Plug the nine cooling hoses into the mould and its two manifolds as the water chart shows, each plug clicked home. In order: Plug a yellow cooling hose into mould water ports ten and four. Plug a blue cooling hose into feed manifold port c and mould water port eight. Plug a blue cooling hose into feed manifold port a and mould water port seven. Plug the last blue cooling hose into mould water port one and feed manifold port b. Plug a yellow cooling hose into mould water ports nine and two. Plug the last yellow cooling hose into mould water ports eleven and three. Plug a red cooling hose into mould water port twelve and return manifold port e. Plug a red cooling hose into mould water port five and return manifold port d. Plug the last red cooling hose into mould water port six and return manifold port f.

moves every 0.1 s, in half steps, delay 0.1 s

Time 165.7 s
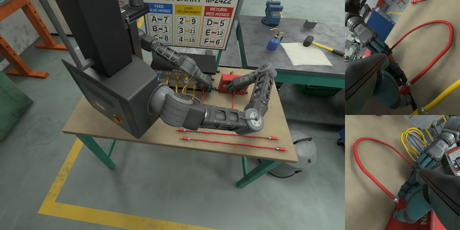C554 R600689432501596529400499505028t515525625i524569625m507569626r490539570e580646346 L549690439508595530403501524029t515475624i523431626m506432625r490460568e447629482

R545480466496548507500r500500496 L472478472493450496500r500500497
R551494472496556507500r500500495 L469492480493442496500
R552498473496558507500e501484451 L469494483493440496500
R554496472496558507500 L470494482493440496500
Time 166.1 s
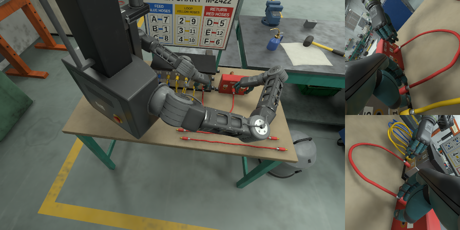C554 R608683425505597525407496536028t515525625i524568625m507569625r490540567e581643335 L543684433502596527401505491029t515475624i524431625m506432625r490460567e450630480

R552496473496556507500 L472494480494442494500e528514475
R545496477494548506500 L475496483494450494500
R537498483496538504500 L479496487496460496500
R520498491499522501500 L486498494497476500500
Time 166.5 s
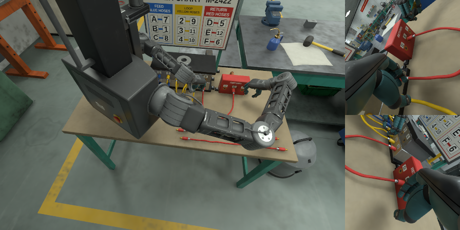C554 R619682419509598518429494570028t515525625i524568625m507569625r490540566e581640326 L537683429497598522413508452029t515475624i524431625m506432625r490460567e455633475

R507500496500508500500 L496500499
hold
hold
R499500501500500500500 B499499500
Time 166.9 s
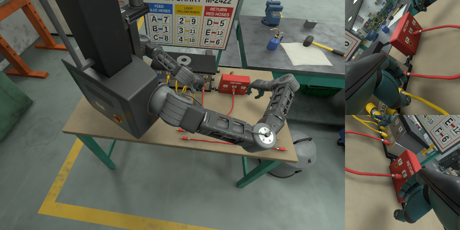C554 R622682418510598516436494577028t515525625i524568625m507569625r490540566e580639324 L536683429495598520418507443029t515475624i524431625m506432625r490460567e456635473

B495497500
B487493500
B477488500
B468483500
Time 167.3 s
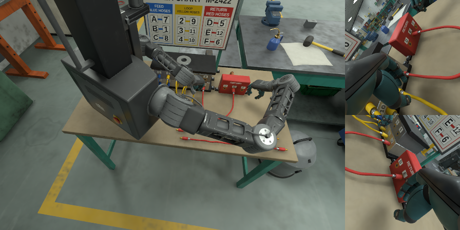C554 R622682416510598517436494577028t515525625i524568625m507569625r490540566e580639322 L536682427495598520418507443029t515475624i524431625m506432625r490460567e456635471

B460479499
R501500496 B453475499
B447471499
B442469500
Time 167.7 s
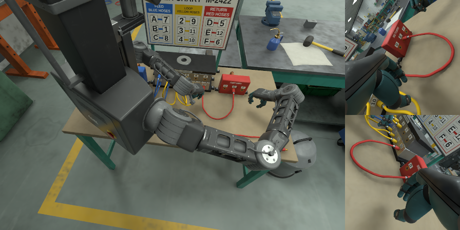C554 R619682397510598516436494577028t515525625i524568625m507569625r490540566e578639304 L533683408494598520418507443029t515475624i524431626m506432625r490460567e454635453

B439468500
B439467499
B440468499
B441469499
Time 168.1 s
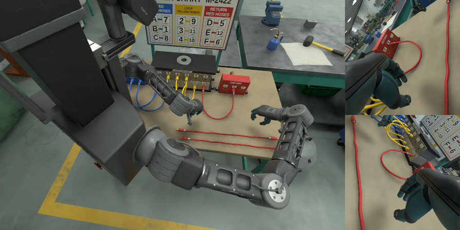C554 R615682368510598516436494577028t515525625i524568625m507569625r490540566e574639275 L529683379494598520418507443029t515475624i524431625m506432625r490460567e450635424

B445470500
B450473500
B456477500
B464481499
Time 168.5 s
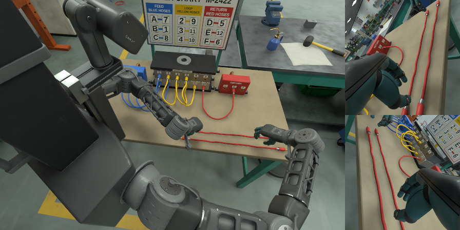C554 R611682341510598516437494577028t515525625i524568625m507569625r490540566e570639248 L525683352495598520418507443029t515475624i524431625m506432625r490460567e446635398

B472485499
B481490500
B491495500
hold
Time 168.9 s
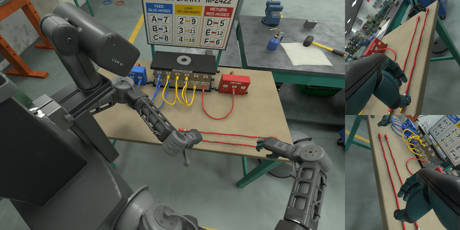C554 R609682327510598516437494577028t515525625i524568625m507569625r490540566e567639234 L523683338495598520418507443029t515475624i524431625m506432625r490460567e444635384

hold
hold
hold
hold
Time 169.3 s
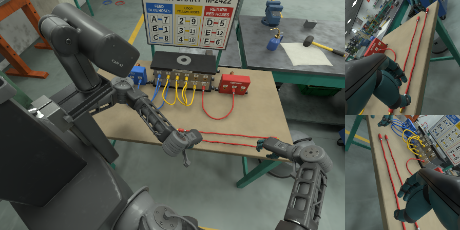C554 R609682327510598516437494577028t515525625i524568625m507569625r490540566e567639234 L523683338495598520418507443029t515475624i524431625m506432625r490460567e444635383

hold
hold
R517502522499514501500 L496502524499484499500
R537506545497530503500 L490506550497468497500
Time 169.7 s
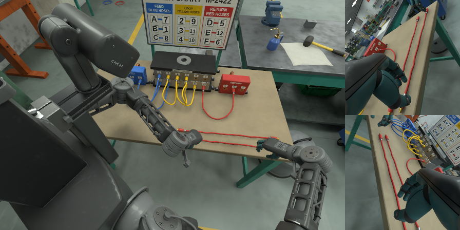C554 R609682327510598516437494577028t515525625i524568625m507569625r490540566e567639234 L523683338495598520418507443029t515475624i524431625m506432625r490460567e444635383

R553508566496542504500 L486508571494456494500
R559508574494548506500 L486508579493450496500
R563510579496550507500 L485510581493448496500
R566510579496552504500 L485510581494446494500e479510513
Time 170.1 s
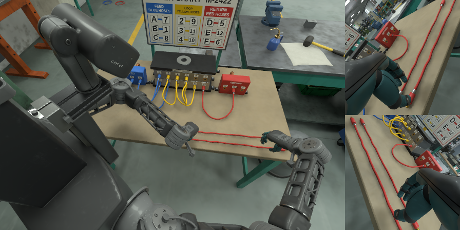C554 R619684338510599510460494592028t515525625i524568625m507569625r490540566e568642246 L521684351492599515438507422029t515475624i524431625m506432625r490460567e440638385

R564510577496552504500 L484510582494446494500e482502513
R563508576496550504500 L484508579494448494500e485486516
R556508566496544504500 L485508569496456496500e490476516
R544506552496534501500 L489506557497466497500e492474514
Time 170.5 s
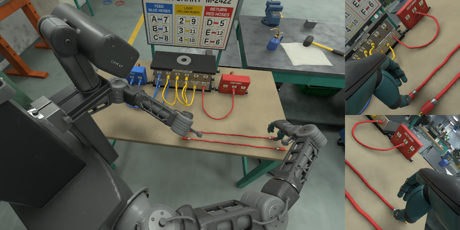C554 R632686354508600504496496600028t515525625i524568625m507569625r490540566e567639268 L517686367492599506472504404029t515475624i524431625m506432625r490460567e436639388

R526504528497520500500 L495504531497480497500e500484506
R510500510
hold
hold
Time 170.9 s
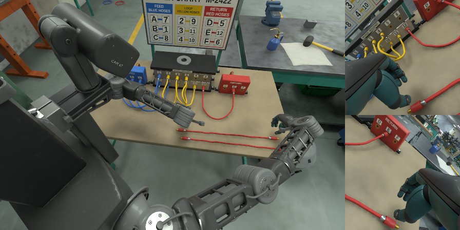C554 R638687361506600501512498599028t515525625i524568625m507569625r490540566e564633283 L516687375493600503489503401029t515475624i524431625m506432625r490460567e435635390

R500526483 L500526483
R498552470 L500552469
R498566467 L497564466499502501500
R498560482 L498558479
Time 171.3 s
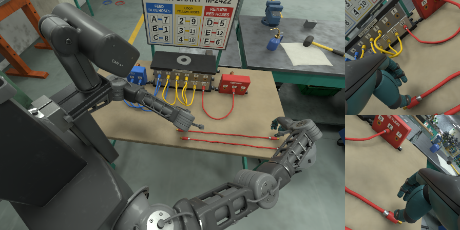C554 R638692358507600501512498599028t515525625i524568625m507569625r490540566e565637278 L516692372493600504489503401029t515475624i524431625m506432625r490460567e436638388

R499548496 L499544496
R499534499t500505500i500495500m500495500 L499530501t500496500i500505500m500505500
R499520496 L499516499500500500500
Ri500495500m500494500 Li500505500m500505500
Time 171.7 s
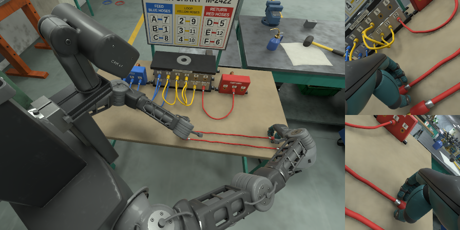C554 R638701356507600501512498599027t515525625i524568625m507568625r490540566e564641279 L516702369493600503488502401027t515475624i524432625m506432626r490460567e436643386

Rt498506500i500494500m500494500 Lt501496501i500506500m500506500
R496514499i500495500m500494500 Li500506500
Rt498507500i500494500m500494500 Lt501495500i500507500m500506500
Rt498509499i500494500m500494500 Lt501494500i500506500m500506500
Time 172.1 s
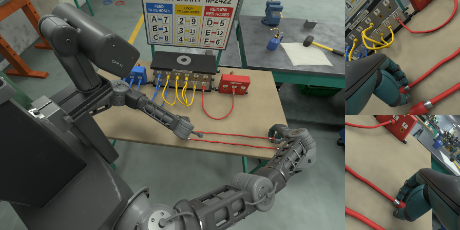C554 R638701355507600501512498599018t517527625i524560626m507560626r490540566e564641279 L516702369493600503488502401017t514471625i524438626m506440626r490460567e436643386

Rt498504499i500494500m500499500 Lt501499499i500506499m500501499
Ri500494500 Li500507500
Rt499511497i499497499m499496498 Lt501494499i500502499m500504498
Rt500517496i498496498m499493497r500500498 Lt502488498i499503499m500507498r500500498
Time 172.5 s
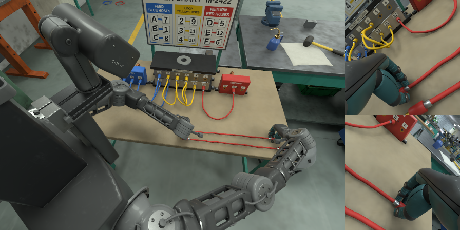C554 R638701355507600501512498599014t516528626i525555626m507558626r490540566e563641279 L516702369493600503488502401014t514471625i524444626m506441626r490460567e436643386

Rt501522494i498495497m499491496r500500497 Lt502482495i499504497m500509497r500500497
R496508499i498494497m500493497 L496502499t503481495i498507497
R493474501i498493497r500500497 L500470500m499510496r500500497e507478504
R490432501501498499500r500500497 L504430499501502501500r500500497
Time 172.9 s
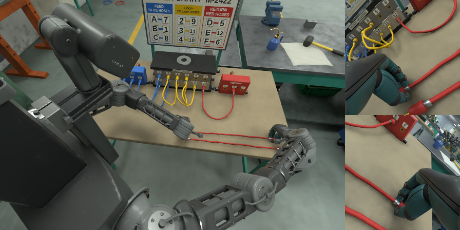C554 R638701355507600501512499599011t516530625i524556626m506557626r490540563e564641279 L516702369493600503488502401011t514469625i524444625m507442626r490460564e436643386

R489400489501488499500i499492497m499491496e524478442 L506402489501514499500t502483495e506438517
R483396469500478500500t501518495r500501497e525474438 L500398475500526500500r500500497e496424521
R473412451501468501500e519478435 L488410460500540500500e490432524
R463428441501460501500 L484428451500548500500r500499497e482452521
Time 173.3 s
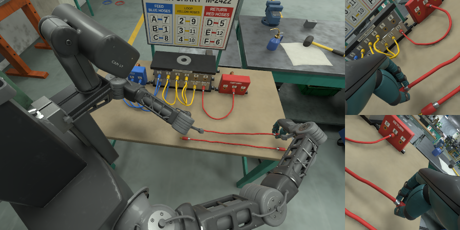C554 R635684353508600501504498600011t516531625i524556626m506557626r490540560e568637268 L516684366493600504478503402011t514469625i523444626m506442626r490460561e437632390

R457442435499456501500i498492497r500501497 L485444446500552500500e485462516
R454452435499456501500 L493452445499554501500
R451470438500454503500 L498470445499554501500r500499498
R446488438500454503500r500501499 L500488443499554499500
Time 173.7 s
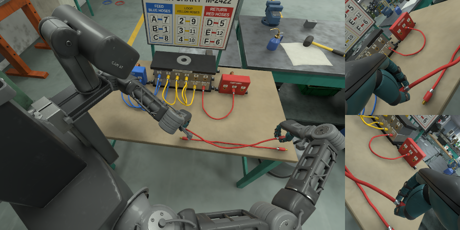C554 R627671340507600503475498597011t516531625i524556626m506557626r490542557e570635254 L514671356495600507444503417011t514469625i523444626m506442626r490459558e434623393

R440500438500456503500 L504500442499554499500
R436502440500456503500 L509502442499554501500r500499499
R434502441499456501500 L517500440499552501500e504512496
R433500445499458501500 L519500440499550499500e508508494
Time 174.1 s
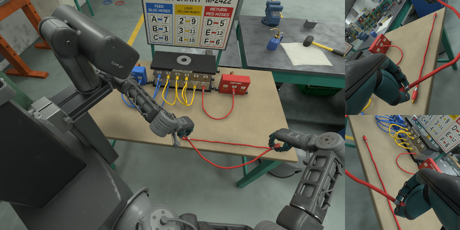C554 R614670327505600505445498584011t516531625i524556626m506557626r490543556e570636242 L514670343498600507416502445011t514469625i523444626m506442626r490458556e432622394

R439500454500464503500e493490453 L517500449499542499500e510504496
R450502465500472503500 L514502460500532500500
R473498482500484503500 L510498479499518499500
hold
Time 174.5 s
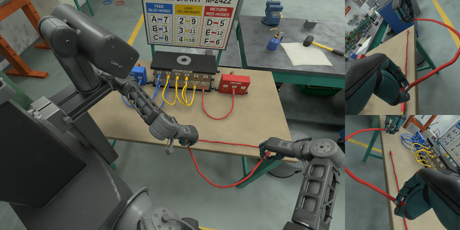C554 R602669318503600506426498567011t516531625i524556626m506557626r490543556e568634232 L518670333500600508404502473011t514469625i523444626m506442626r490457556e434623393

hold
R500500500 L499500501500500500500
L500500500
B503501501
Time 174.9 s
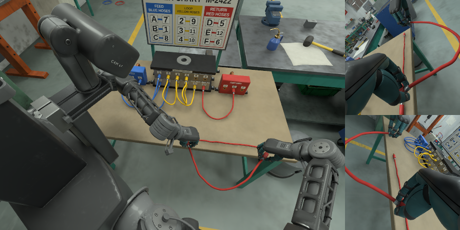C554 R600670317502600506424498565011t516531625i524556626m506557626r490543556e568634231 L518670332501600507403502476011t514469625i523444626m506442626r490457556e434624393

B510505502
B520511505
B531517508
B540521511
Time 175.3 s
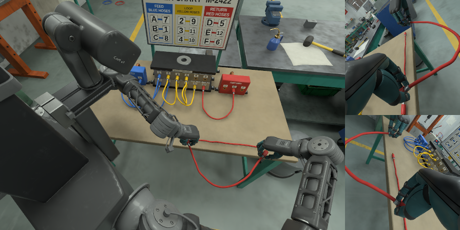C554 R601670322502600506424498565011t516531625i524556626m506557626r490543556e569634237 L519670336501600507403502476011t514469625i523444626m506442626r490457556e434623397

B548525513
B554528514
B559529515
B561529516
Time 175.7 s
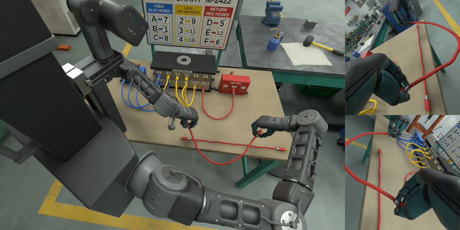C554 R602670350502600506421498562011t516531625i524556626m506557626r490543556e574634263 L520670361500600507404502472011t514469625i523444626m506442626r490457556e433623419

B560529516
B558527515
B554524514
B548520512
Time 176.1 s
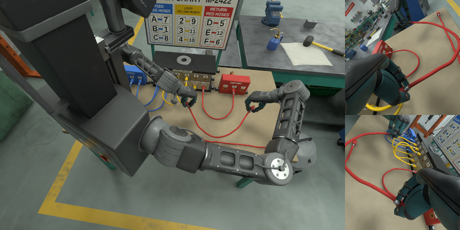C554 R604670386502600506419498558011t516531625i524556626m506557626r490543556e580634297 L521670393500600507405502468011t514469625i523444626m506442626r490457556e432623446

Rt500518495i498491497r500501500 B540516510
B530513508
B519508505
B509503503
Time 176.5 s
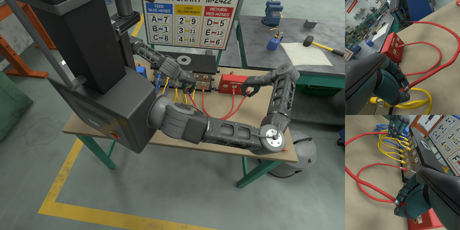C554 R605669410502600506417498556011t516531625i524556626m506557626r490543556e583634321 L522670415500600507406502465011t514469625i523444626m506442626r490457556e431624465

hold
hold
hold
hold
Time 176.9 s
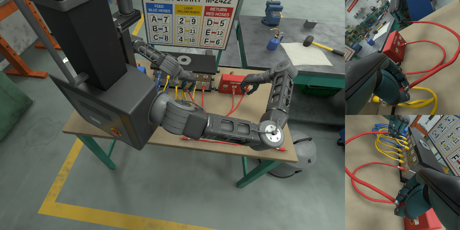C554 R605670412501600506417498555011t516531626i524556626m506557626r490544556e584634324 L522670417500600507407502464011t514469625i523444626m506442626r490457556e431624467

R501498502
hold
hold
hold
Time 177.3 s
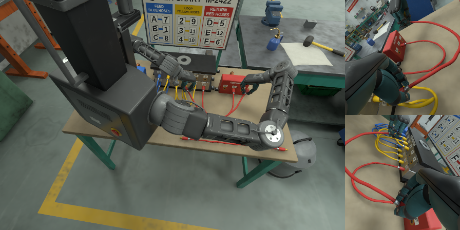C554 R605670413501600506417498555011t516531626i524556626m506557626r490544556e584634324 L522670417500600507407502464011t514469625i523444626m506442626r490457556e431624467

R484470515500486500500 L507470522500516500500
R464444528500472500500 L515446544500534500500
R443448545500462500500 L527450563500546500500
R432474549500458500500 L537472563500550500500
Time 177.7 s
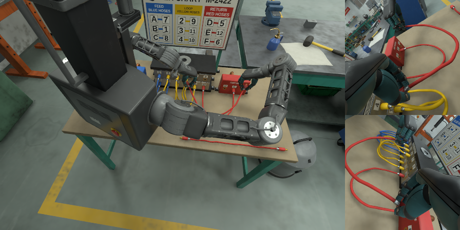C554 R600662416501600506410498544011t516531626i524556626m506557626r490544556e584634328 L524663423500600507402502480011t514469625i523444626m506442626r490457556e427621469

R431490542500462500500 L540490550499546498500
R439496533500472500500 L538496536499536498500
R464500518500484500500 L525500521500520500500
hold
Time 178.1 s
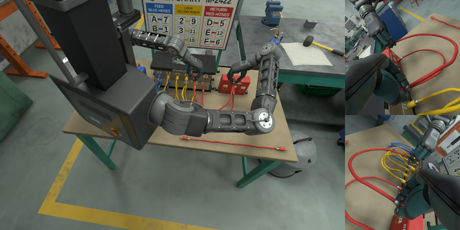C554 R587660425499600506402498521011t516531626i524556626m506557626r490544556e584637340 L532661432502600506400502509011t514469625i523444626m506442626r490457556e424621470

R500500500
hold
L500500500
hold
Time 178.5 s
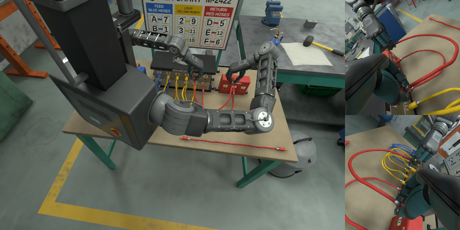C554 R586661425499600506402498520011t516531626i524556626m506557626r490544556e583637342 L532661433502600507401502510011t514469625i523444626m506442626r490457556e424621470

R500506500 L502504499
R497540502502494499500 L507522499502506499500
R492580506504486499500 L514542502506510498500e509514495
R487610510506482501500e490530500 L514556504507510499500e509516495
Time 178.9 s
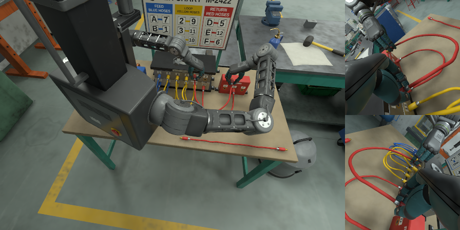C554 R586666426499600507401498517011t516531626i524556626m506557626r490544556e583638342 L534664433503600507401502513011t514469625i523444626m506442626r490457556e425622470

R487618510506482498500 L512558506507508499500
R491600512506488498500 L508550507
R496574511 L505538506
R500538510 L501520507
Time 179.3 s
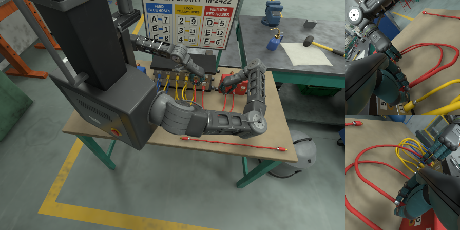C554 R584688428499599511400498506011t516531626i524556626m506557626r490544556e581645342 L536675434504599511402502518011t514469625i523444626m506442626r490457556e426626469

R502512509 L502506509
R503500510 L503500510
R503498510 L503500510
R500498510500498500500 L500500510
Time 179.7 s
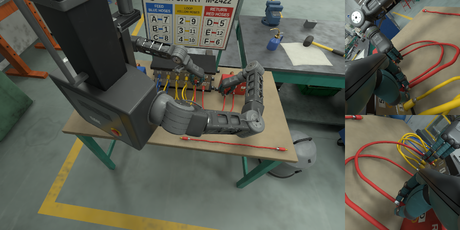C554 R584691430499599511400498506011t516531626i524556626m506557626r490544556e580647344 L536677436504599511402502518011t514469625i523444626m506442626r490457556e426628468

R500498510 L500500510
R501498512 L500500513
R504498515 L501498514
R503498513506500498500 L501498514506500498500
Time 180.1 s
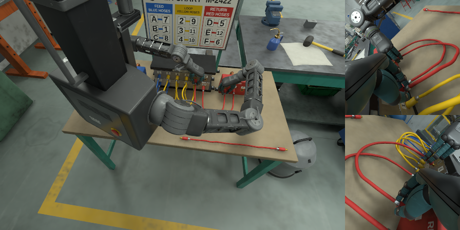C554 R584691432499599511400498505011t516531626i524556626m506557626r490544556e579647347 L536677438504599511402502518011t515469625i523444626m506442626r490457556e425628469

R501498512513500497500 L502498516512500499500
R503496510516502498500 L501498514514498499500
R503496513516502498500 L501496514516498498500
R503494513514500499500 L500496516516500498500
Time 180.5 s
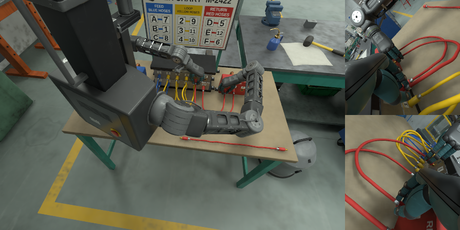C554 R585691433500598518400499506011t517531626i524556626m506558626r490544556e579647346 L536677439505598518402502518011t516469625i523444626m506442626r490457556e426627469

R503494513513500497500t499517495i498490496m500490495 L501498517513500497500
R501494512509500498500 L502498516
L503496513504498499500
hold
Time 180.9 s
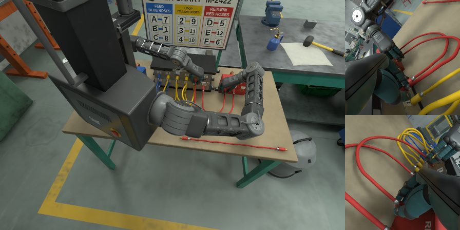C554 R585691434501597524400500505011t517531626i525556626m507558626r490544556e579648343 L536677440506597524402502518011t517469625i524444626m506442626r490457556e426626469

hold
R502496509504498499500t499522492i496488495m499488494 L499496511504500499500t500478492i498510496m499512494
R503496508506496501500t501536484i495481491m498482490r500499501 L499496508506502501500t502465484i497517492m499519490r500500501
R503494508506496501500t504547473i494475486m497476484 Lt505454473i495524488m498525485
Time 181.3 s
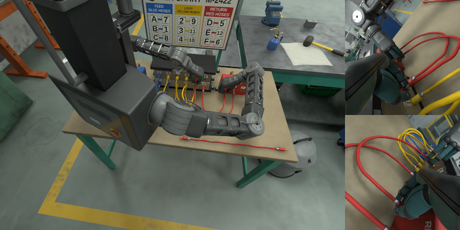C554 R585691434501597525400500504010t517531625i524556626m507558626r490544556e579648343 L536677440506597525402502518011t517468625i524444626m506442626r490457556e426626469

R503494510t504547473i494474486 L500496513t505453473
R505494516504496499500t504548472i493474486m495475485 L498498520
R506492523504494499500t504547473r500501499 L497498528503500500500i494524488m498525485r500500499
R504492525504494499500t503547473i493473486m497474484 L498498530t504454473e491490505
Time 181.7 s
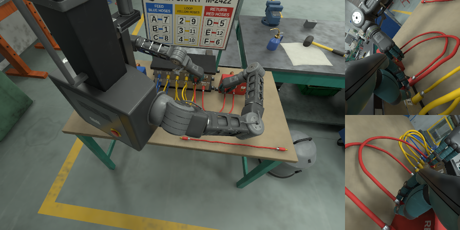C554 R585691434500597526400500501009t518533625i525556626m507558626r490543557e579648343 L536677440506596526402501520009t518467624i524444626m507442626r490457557e426626469

hold
R505492522
L500498526
L501498527504498499500
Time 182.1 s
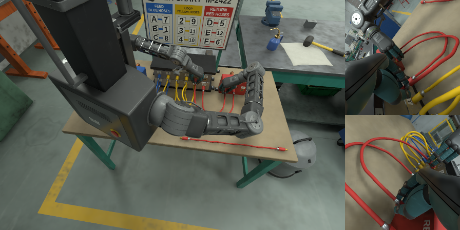C554 R585691434499597526400500499009t518533625i525557626m506558626r490544556e579648345 L536677441507596526402501520009t518466624i525444626m507442626r490457556e425624469

R504490525 L501498530
R505490529507500499500 L499498534506498501500
R506490533510500497500 L499498541508496501500
R507488538512500499500t504547471i493475487m498475485 L499498547510496500500
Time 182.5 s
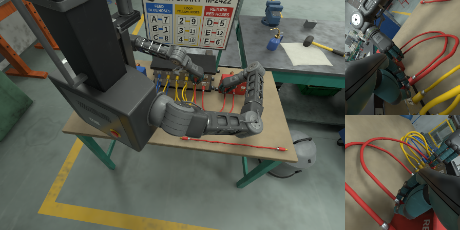C554 R585691434499596527400500498009t519533625i525557626m506558626r490544556e579648346 L536677441507596527402501521009t519466624i525443626m507442626r490457556e425624469

R507488538512500499500 L497496551510496500500
R509488537 L498496552510496500500
L499498547
hold
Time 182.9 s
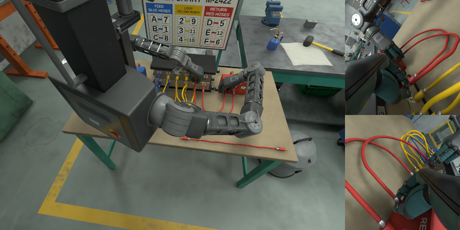C554 R586691436499595530400500497008t521535624i527559626m506558626r490544556e579648347 L536677442508595529402502521009t519465624i525443626m507441627r490457556e425624469

hold
R504494518504502499500 L500498526503496500500
R501498504502500499500t500536482i493479491m498480489 L501500507500498500500t501465483i494520491m498521489
R501498502500500500500t500513496i498493498m500493497 L501500504500500500500t500487496i498507498m499508497
Rt500499500i501501500m500501500 L498500507t501501500i501499500m501499500
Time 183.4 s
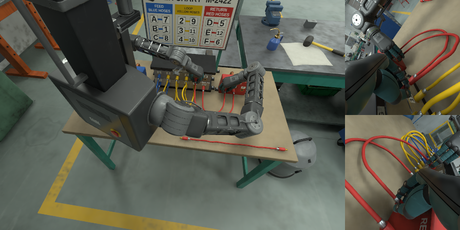C554 R586691436499595530400500496008t521535624i526559626m507558626r490544556e579648345 L536677442508595529402502521009t518465624i524442626m506441627r490457556e425625469

Rt500498500i501504500m499503500 Lt503503500i503497500m502497500
Rt500496500i500505500m499505500 Lt501504499i502495499m501495499
Rt497490499i499511498m499511499r500498504 Lt498511499i500489498m499490498r500502504
Rt495491499i497510498r500497506 Lt497508500i499490498r500503506
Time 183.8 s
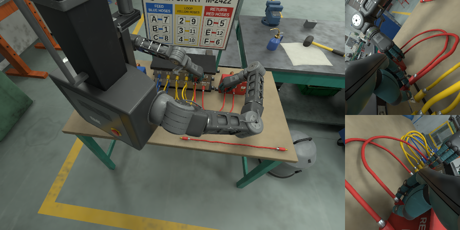C554 R586691436499595530400500497015t521532625i527563627m507561626r490544556e579648345 L536676442508595529402502522016t519468624i525438626m507437627r490457556e425625469

Rt495495500i497505499m500505499r500497508 Lt497504500i499493499m499495499r500502508
Rt497500500i498500500r500499507 Lt498500501i499500501m500501500
Ri499497501m500498500 Lm500502500r500500505
Rt499501500r500500502 Lt499499500r500500506
